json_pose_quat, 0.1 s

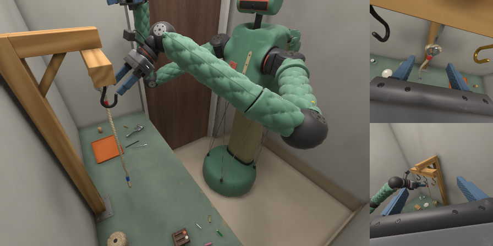R 721 -246 779, 73 68 -7, 68 -73 -5, 110. L 913 120 579, 81 -6 -59, -8 -100 0, 72. Camera 1039 656 823, -46 -64 -61, -81 59 0
{"right": {"position": [0.721, -0.246, 0.779], "rotation": [0.268, -0.687, -0.252, -0.626], "gripper": 0.110}, "left": {"position": [0.913, 0.120, 0.579], "rotation": [0.018, 0.890, -0.035, 0.454], "gripper": 0.072}}

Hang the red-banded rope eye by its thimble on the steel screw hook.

{"right": {"rotation": [0.267, -0.687, -0.252, -0.627]}, "left": {"position": [0.867, 0.124, 0.583], "rotation": [0.018, 0.891, -0.035, 0.453]}}
